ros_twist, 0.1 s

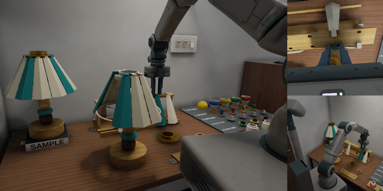R 654 139 933, 0 -1 -100, 22 -97 1, 22. Base. Camera -206 389 1157, 94 -21 -26, -21 -98 2

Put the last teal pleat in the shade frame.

twist: {linear: {x: 0.000, y: 0.000, z: 0.000}, angular: {x: 0.00, y: 0.00, z: 0.00}}
gripper: {position: 0.022}
cmd_vel: {linear: {x: 0.000, y: 0.000}, angular: {z: 0.00}}
